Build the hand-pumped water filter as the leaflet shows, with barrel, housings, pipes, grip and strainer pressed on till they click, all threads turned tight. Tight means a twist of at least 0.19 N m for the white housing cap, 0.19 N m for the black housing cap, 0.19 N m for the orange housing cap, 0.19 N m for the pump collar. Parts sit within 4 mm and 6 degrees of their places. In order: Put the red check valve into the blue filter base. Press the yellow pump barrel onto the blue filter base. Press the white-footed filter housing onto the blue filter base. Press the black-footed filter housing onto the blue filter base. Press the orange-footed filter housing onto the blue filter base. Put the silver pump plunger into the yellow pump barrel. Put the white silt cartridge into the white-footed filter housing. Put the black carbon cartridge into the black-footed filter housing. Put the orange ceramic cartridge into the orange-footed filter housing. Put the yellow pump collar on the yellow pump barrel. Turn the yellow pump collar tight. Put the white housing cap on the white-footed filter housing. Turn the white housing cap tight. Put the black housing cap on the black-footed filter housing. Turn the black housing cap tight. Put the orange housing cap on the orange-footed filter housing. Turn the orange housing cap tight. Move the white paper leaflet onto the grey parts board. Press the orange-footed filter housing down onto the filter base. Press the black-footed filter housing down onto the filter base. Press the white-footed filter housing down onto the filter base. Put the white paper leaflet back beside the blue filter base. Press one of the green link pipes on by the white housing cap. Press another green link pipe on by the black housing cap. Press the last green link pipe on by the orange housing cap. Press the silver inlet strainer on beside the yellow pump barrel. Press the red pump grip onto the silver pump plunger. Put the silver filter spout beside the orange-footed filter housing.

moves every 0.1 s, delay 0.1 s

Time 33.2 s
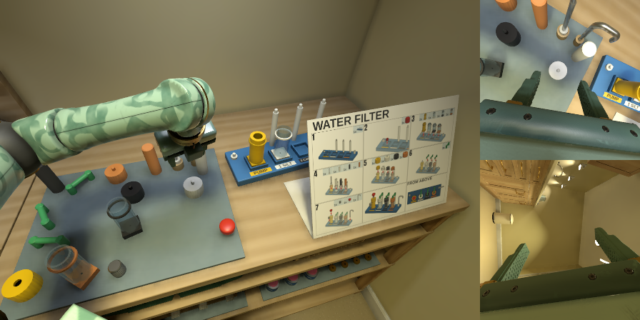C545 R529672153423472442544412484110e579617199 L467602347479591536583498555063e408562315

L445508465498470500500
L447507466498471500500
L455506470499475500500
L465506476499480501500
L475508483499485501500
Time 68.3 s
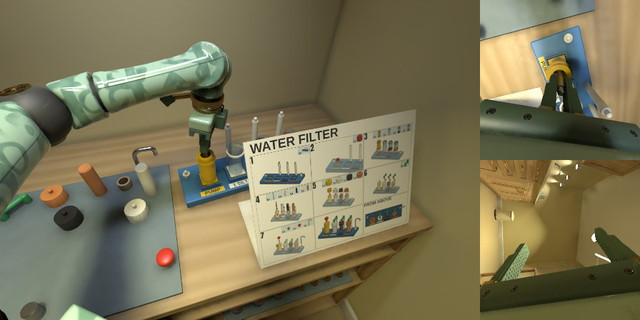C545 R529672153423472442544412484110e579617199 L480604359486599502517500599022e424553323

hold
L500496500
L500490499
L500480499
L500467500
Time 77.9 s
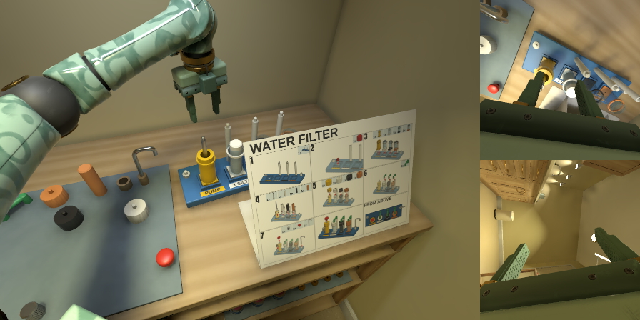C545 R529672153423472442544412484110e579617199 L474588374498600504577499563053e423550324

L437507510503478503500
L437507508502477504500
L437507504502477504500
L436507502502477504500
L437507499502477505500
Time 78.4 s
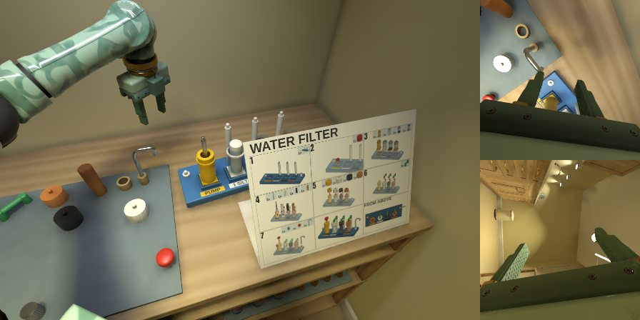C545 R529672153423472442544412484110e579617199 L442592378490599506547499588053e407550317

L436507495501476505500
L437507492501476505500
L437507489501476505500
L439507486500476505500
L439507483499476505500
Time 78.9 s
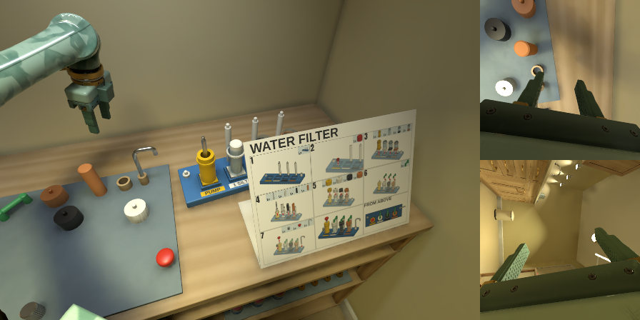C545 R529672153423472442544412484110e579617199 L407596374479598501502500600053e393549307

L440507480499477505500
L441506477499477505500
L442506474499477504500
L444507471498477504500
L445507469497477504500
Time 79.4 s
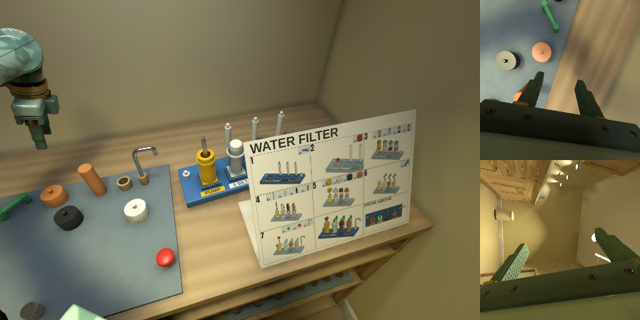C545 R529672153423472442544412484110e579617199 L374600362474596488458500591053e383548297

L446506467497477504500
L449506465497478504500
L451506463497478504500
L455506464497480503500
L463506469498484502500
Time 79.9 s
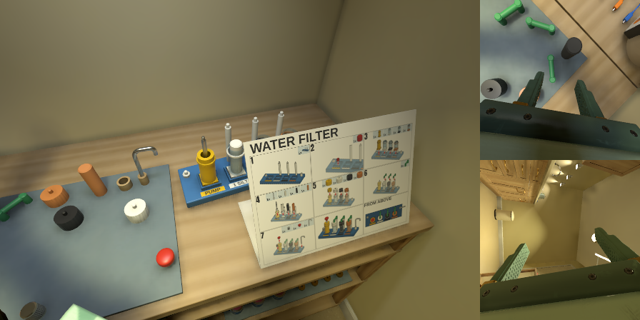C545 R529672153423472442544412484110e579617199 L343605341477592470421501562053e378546289

L472506475498488502500
L480506482498491502500
L488505489499494501500
L495503495
hold
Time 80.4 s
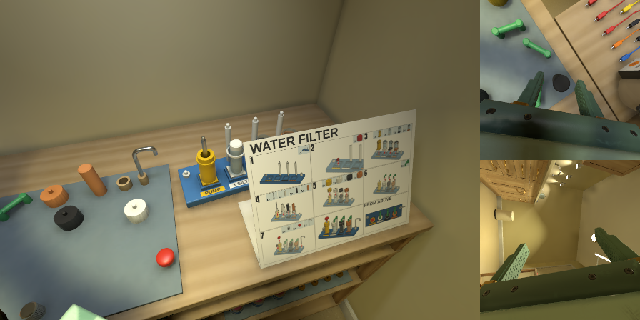C545 R529672153423472442544412484110e579617199 L333608333481591464413501549053e378547289

hold
hold
L498507504
L497515506501500500500
L498516505
L499512502
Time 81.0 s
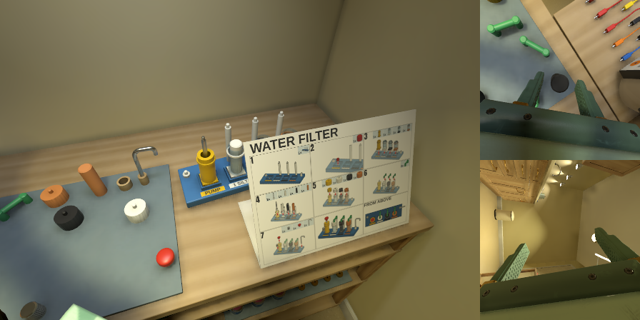C545 R529672153423472442544412485110e579617199 L332612334481592465413500549053e380550293

L500508500
L500506499
hold
hold
L500500500500500500472
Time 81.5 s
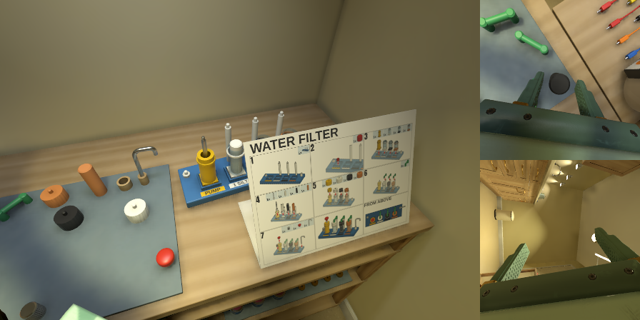C545 R529672153423472442544412484110e579617199 L332616334480592465413500549053e381552293

hold
hold
hold
hold
hold
L502487502500501500500
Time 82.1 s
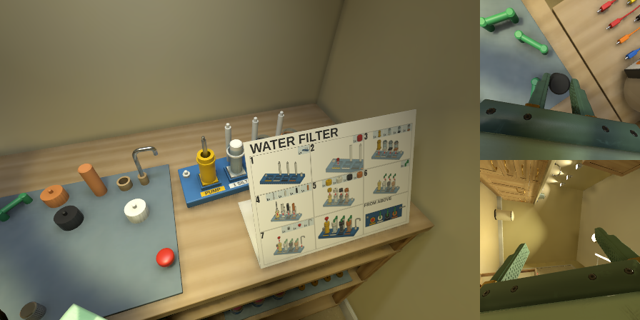C545 R529672153423472442544412484110e579617199 L332616334480592465413500549033e381552294

L506474505500502500500
L517466512500506500500
L529465521500510500500
L539473529500513500500
L547482534500515500500
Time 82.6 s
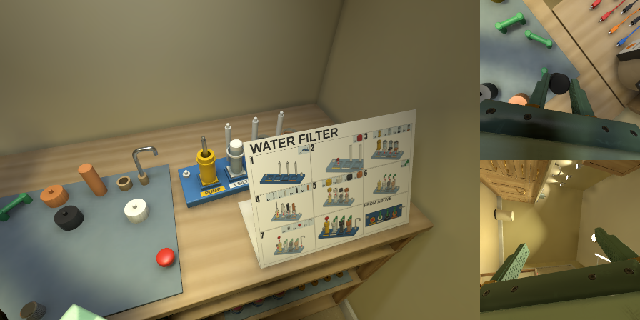C545 R529672153423472442544412484110e579617199 L343600343475592469421500561033e379546292

L551486535499517500500
L552487534500517500500
L552488532500517500500
L553487530500518499500e516497520
L555487528500518499500
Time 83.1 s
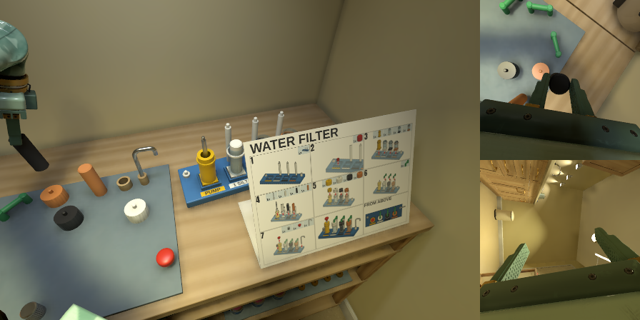C545 R529672153423472442544412484110e579617199 L369594360467591477443500582033e385547299

L555487526500518500500
L556487524500518500500
L557487523500518500500
L557487520500518500500
L559487518500518500500e526490519
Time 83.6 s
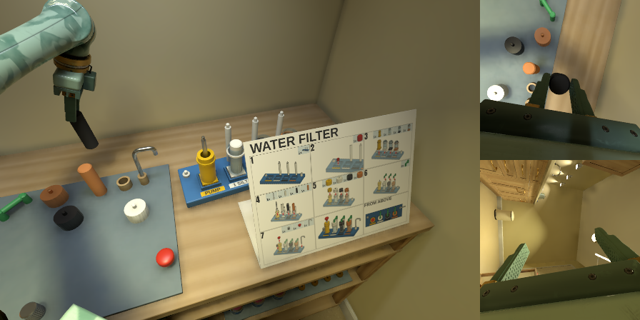C545 R529671153423472442544412484110e579617199 L401586374461591490475500597033e396545310

L559487516500518500500e528485519
L560487514500519500500e530488518
L560487512500519499500e530490515
L560487509500518499500e532488515
Re500500500 L560487507500518500500
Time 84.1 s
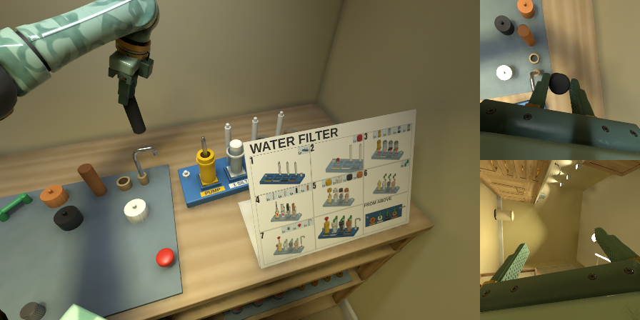C545 R529672153423472442544412484110e579617199 L434579382460591504510500599033e412540320

L562486505500519500500
L562486503500518500500
L562487500500518500500
L562487498501518500500
L562487496501518500500e539490503
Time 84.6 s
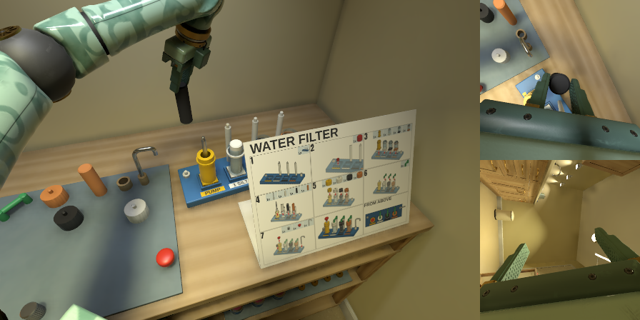C545 R529672153423472442544412484110e579617199 L468572383463591518544501590033e432535326

L561489494500518500500
L561493492500518499500
L561503490500517499500
L557511489500516500500
L549514490500514500500
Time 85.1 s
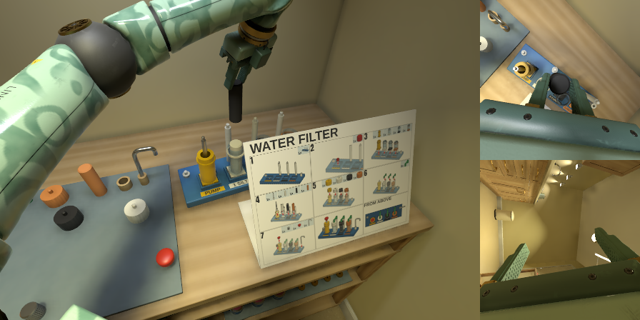C545 R529672153423472442544412484110e579617199 L502570379471591529571501570033e455533326

L538514491501510500500
L527512493501507499500
L518509495500506499500
L509504498
hold
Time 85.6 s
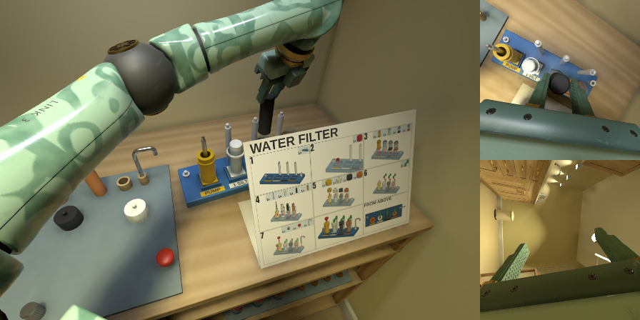C545 R529672153423472442544412484110e579617199 L520577375477591534582500557033e469539323

L500499499
hold
L499501500
L498508501
L497514502500500499500
L497513502
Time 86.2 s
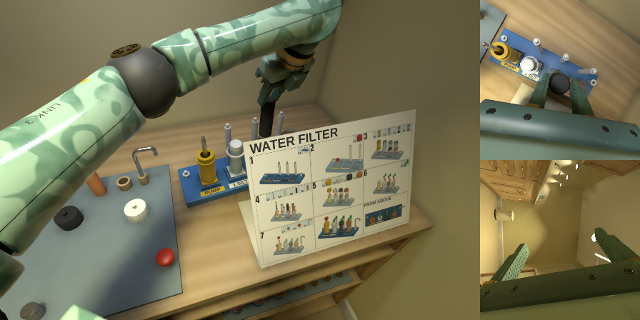C545 R529672153423472442544412484110e579617199 L519579375477591533582500557033e468540323

L499509500
L500507499
L500508499
L500513500
L500519500
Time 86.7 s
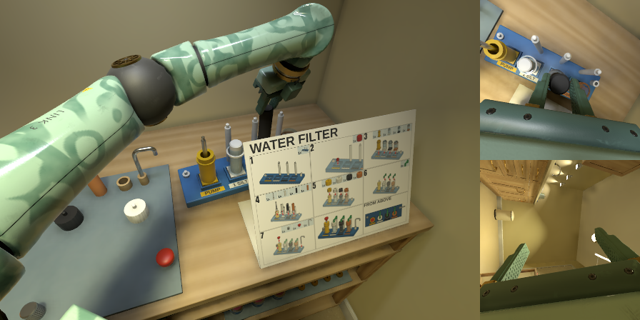C545 R529672153423472442544412484110e579617199 L519585375478592533582499557033e467543324

L500523499
L500523499
L500523500
L500522500
L500522499
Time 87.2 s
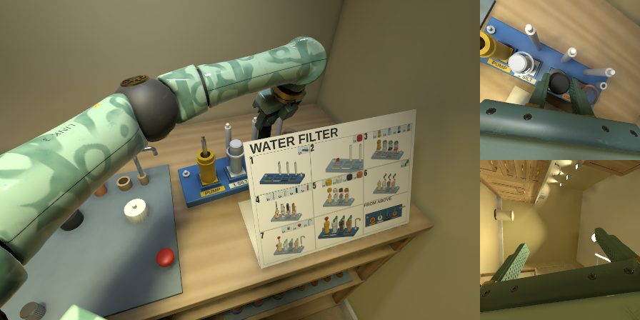C545 R529672153423472442544412484110e579617199 L519598375477592533582499557033e467550323

L500522499
L500516500
L500510499
L500504499
hold
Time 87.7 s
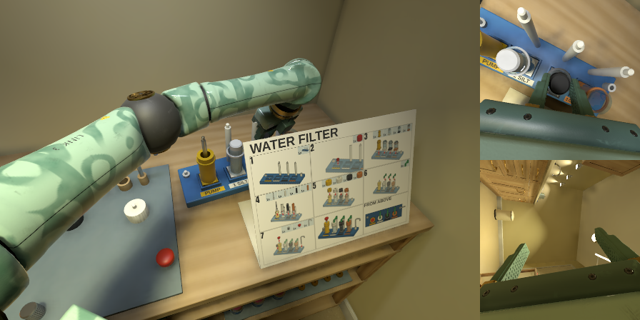C545 R529672153423472442544412484110e579617199 L519607375478591534582499557033e467555323

hold
L500501500499500500511
hold
L500500500500500500500
hold
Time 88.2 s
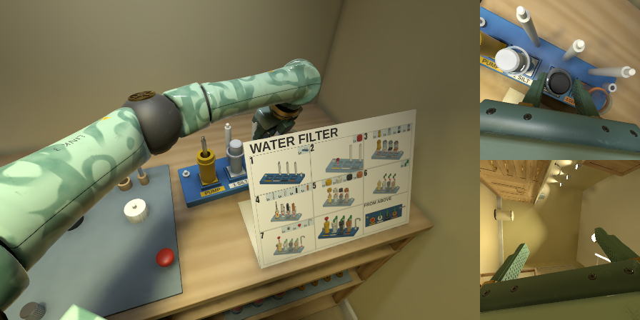C545 R529672153423472442544412485110e579617199 L519607375478592533582499557044e467556322

L500496499
L500490500
L496480499500499500500
L489470498500497500500
L475468496500492500508
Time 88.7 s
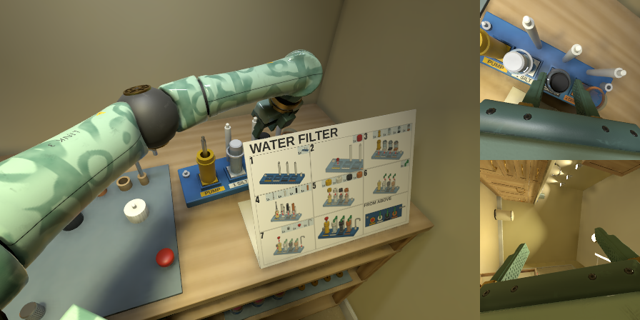C545 R529672153423472442544412484110e579617199 L518601375477592533581499558044e466553323

L456472493500486500500
L444476490500482500500
L440479489500481500500
L440484489499481500500
L438492489499480501500
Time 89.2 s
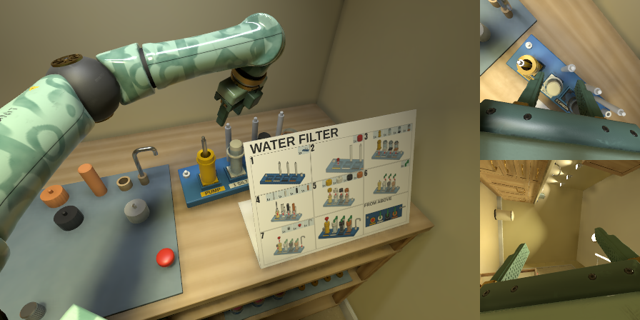C545 R529672153423472442544412484110e579617199 L488586370468592525559498581052e439542327

L438501489499480501500
L438509489499480500500
L438514488499480500500
L439515488499480501500
L440515489499480500500
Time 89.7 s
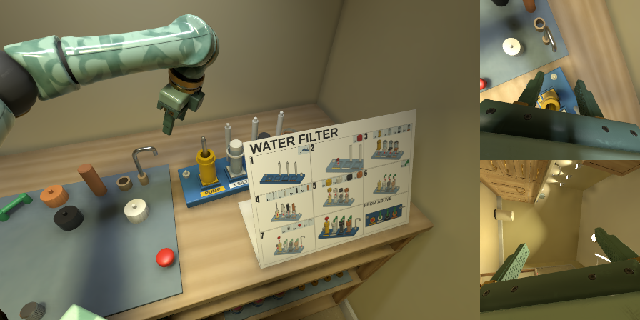C545 R529672153423472442544412484110e579617199 L455591364461591511525499597052e414540321

L440516489499480500500
L439516488499481501500
L441515488500481501500
L442515489500481500500
L443515489500481500500
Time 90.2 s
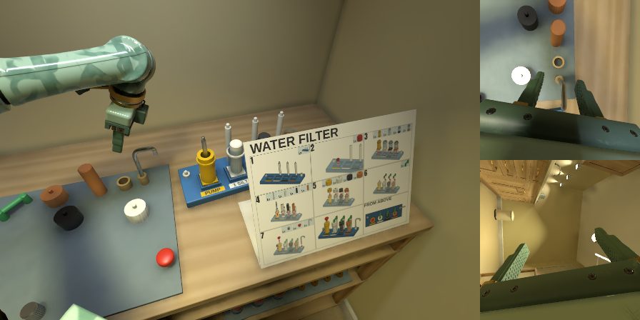C545 R529672153423472442544412484110e579617199 L422600358460592496488500599052e394543308

L447513490500483501500
L457511491500487500500
L468510494500490500500
L478510496500493501500
L487507497500495501500
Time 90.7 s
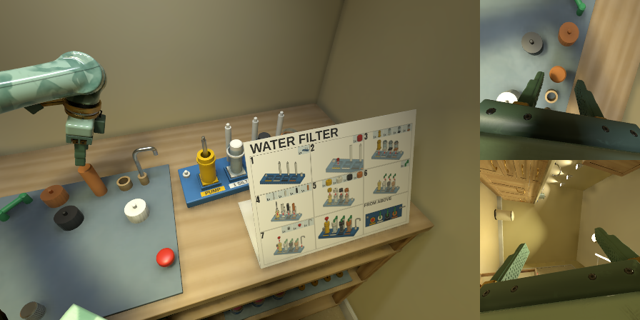C545 R529672153423472442544412484110e579617199 L401606355462591486466500594052e386544301

L495503499500498500500
L500500500
hold
hold
hold
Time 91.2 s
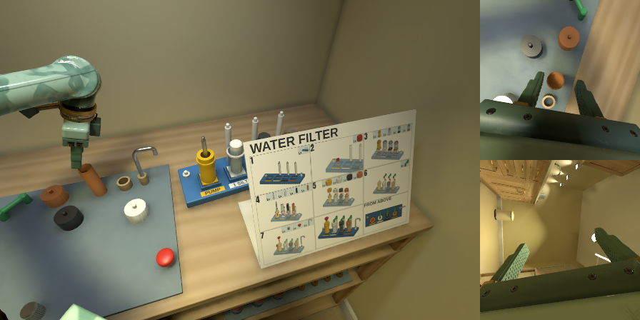C545 R529672153423472442544412484110e579617199 L399607354462591485463500593052e385545299

L501508498
L501516496500501499500
L500517497
L500513499
L501509499
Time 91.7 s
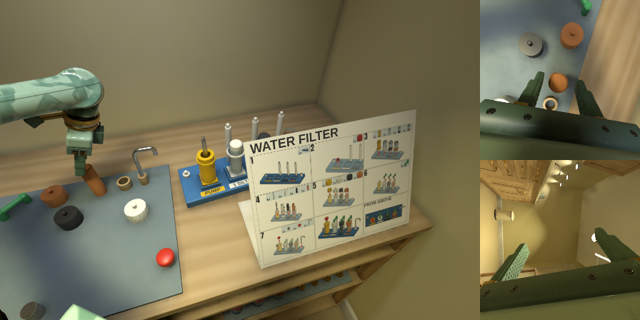C545 R529672153423472442544412484110e579617199 L399614353463592486464500593052e385546299

L501506500
L500503500
hold
hold
L500500499500500500473
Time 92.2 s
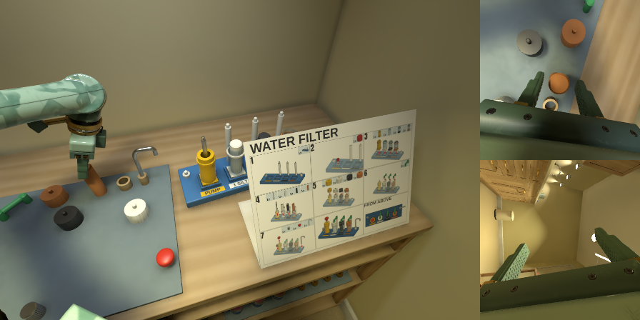C545 R529672153423472442544412484110e579617199 L399616353463592486464500593052e385547300

hold
L500500500
hold
hold
hold
L503486500500501500500
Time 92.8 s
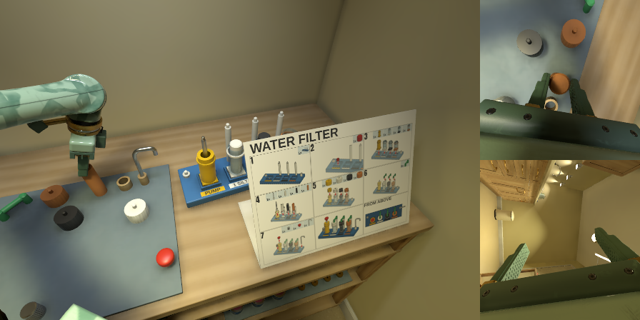C545 R529672153423472442544412484110e579617199 L399616353463592486464500593033e385547300

L507472501500503500500
L516460504500508500500
L527452507500514500500
L535449509500517500500
L539449509499519500500
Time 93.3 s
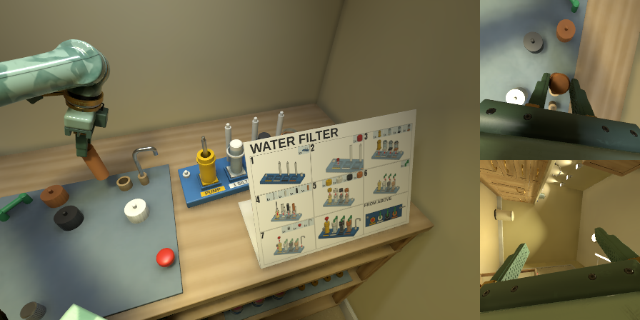C545 R529672153423472442544412484110e579617199 L408597355461592492479500598033e386543301

L541450510499520500500
L544454511500521500500e520473518
L551468512501525500500e526478519
L559482514500529500500e530491522
L563490515500531501500
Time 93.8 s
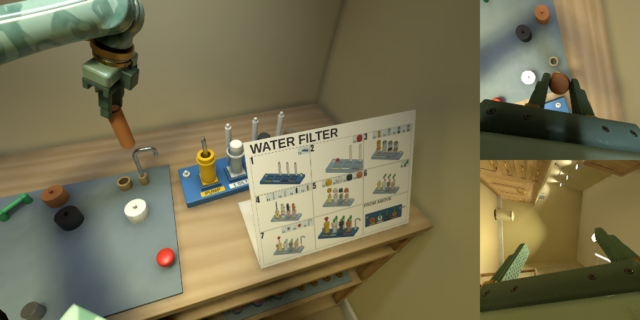C545 R529672153424472442544412484110e578617199 L434575362461592509523500597033e397532310

L564492515501531500500
L565493515501532499500
L565493514500532500500
L565493515500532500500
L566493515501531500500e545519514
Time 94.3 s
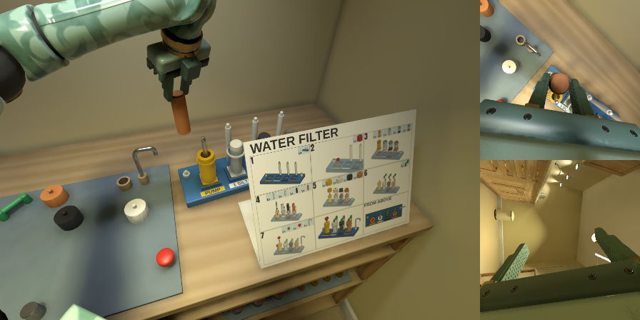C545 R529672153423472442544412484110e579617199 L470570369472591530574501567033e418534322

L566495514501531500500
L565498513500532499500
L565502513500532499500
L565506513501531500500
L565509513501531500500
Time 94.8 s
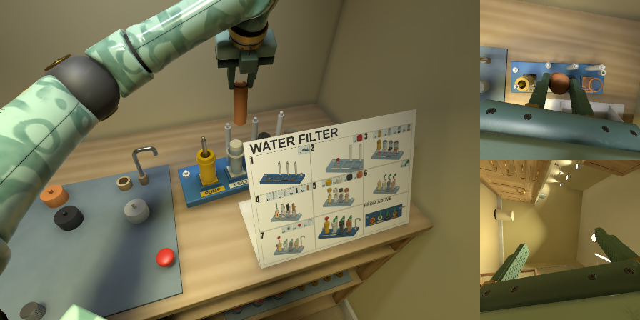C545 R529672153423472442544412484110e579617199 L506569377495592539599500513033e445544327

L564510512501530499500
L554511510501526499500
L542511508501521499500
L530509506501516499500
L521507504501511499500
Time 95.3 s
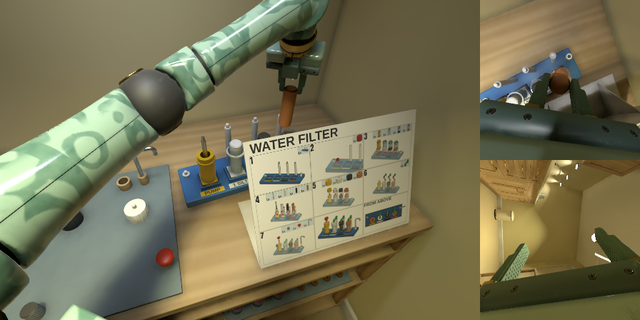C545 R529672153423472442544412484110e579617199 L536575382514592537593500465033e470547323

L510504503501505500500
hold
hold
hold
hold
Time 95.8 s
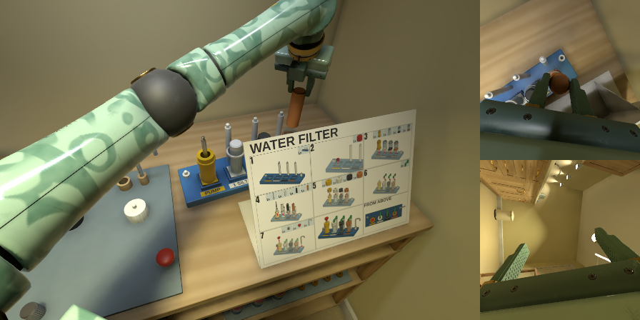C545 R529672153423472442544412484110e579617199 L540576383517591537591500458033e475546321

hold
L500508500499500499500
L499516500498500498500
L499515500
L500510500
L500507499
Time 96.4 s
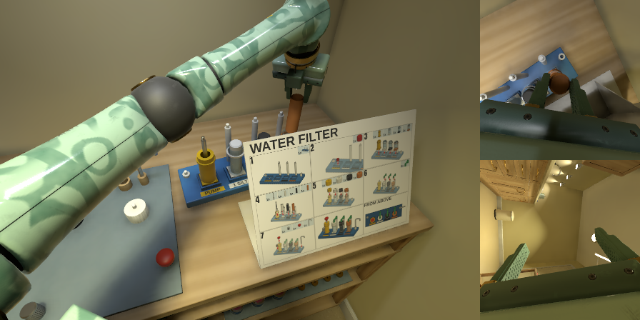C545 R529672153423472442544412485110e579617199 L540581383519592535591498458033e474549321

L500507499
L500513500
L500520499
L500523499
L501522499
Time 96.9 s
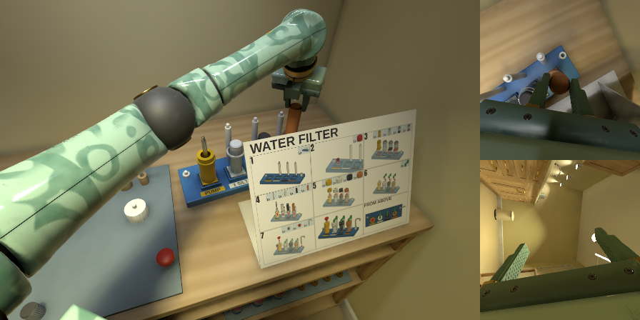C545 R529672153423472442544412485110e579617199 L540590383518592536591498458033e473555321

L501522499
L501522499
L501523499
L501522498
L501517498
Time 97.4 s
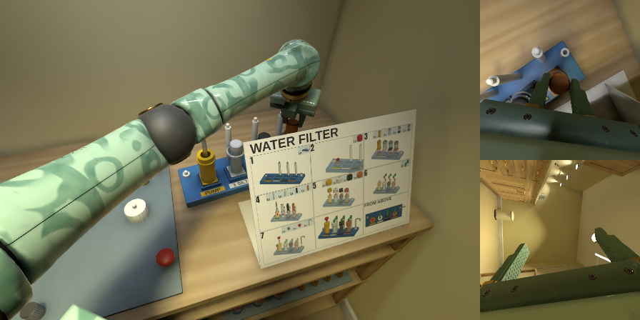C545 R529672153423472442544412484110e579617199 L540603383518592536591498458033e473561319

L501510499
L501504499
hold
hold
L500500500500500500500
hold
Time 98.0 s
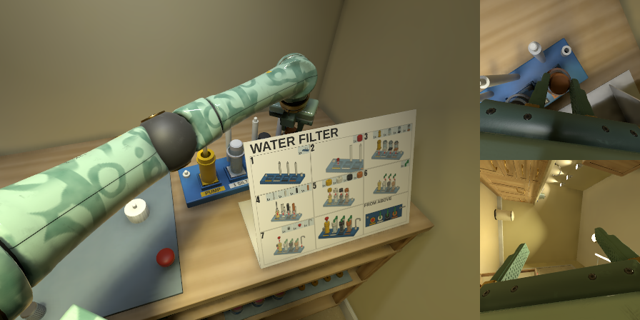C545 R529672153423472442544412484110e579617199 L540607383518591536591498458033e473562319

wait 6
L500500500500500500511
hold
hold
hold
L500498500
L500493499
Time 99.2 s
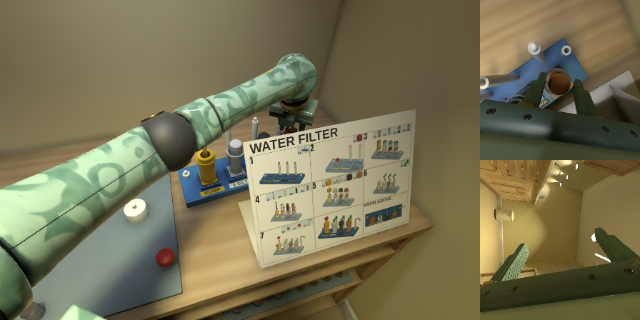C545 R529672153423472442544412484110e579617199 L540607383518592536591498458044e473562319

L498486498
L491476496499495500500
L479470492497487500500
L460474485495476501500
L444481479494467501527
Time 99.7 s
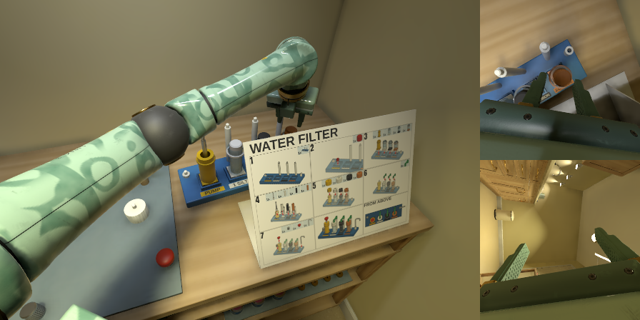C545 R529672153423472442544412484110e579617199 L536597381515592536594498467044e468560321

L438485477493464501500e458499509
L438486476492463500500e454489509
L438486475492462499500e450480507
L438488474492462498500
L438492473492462497500
